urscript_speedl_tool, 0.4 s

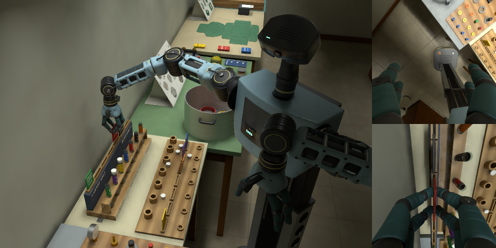R -310 971 1288, 1 100 0, 98 -1 -19, 0, tips 19 -5 130, 19 8 131, -19 6 131, -19 -6 130. L 201 664 578, 0 100 0, -59 0 81, 112, tips 19 66 131, 19 -66 131, -19 -66 131, -19 66 131. Base. Camera 1189, 1 59 81, 100 -2 0

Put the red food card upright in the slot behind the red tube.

speedl(in_tool([0.003, 0.001, 0.025, -0.01, -0.02, -0.08]), a=5) # right
rq_move(255) # right
set_thumb([-0.002, 0.000, 0.003]) # right
set_index([0.000, 0.002, -0.003]) # right
set_middle([0.000, 0.000, 0.000]) # right
set_ring([0.000, 0.000, 0.000]) # right
speedl(in_tool([0.000, 0.000, 0.000, 0.00, 0.00, 0.00]), a=5) # left
rq_move(0) # left
set_thumb([0.000, 0.000, 0.000]) # left
set_index([0.000, 0.000, 0.000]) # left
set_middle([0.000, 0.000, 0.000]) # left
set_ring([0.000, 0.000, 0.000]) # left
set_base([0.000, 0.000, 0.000])
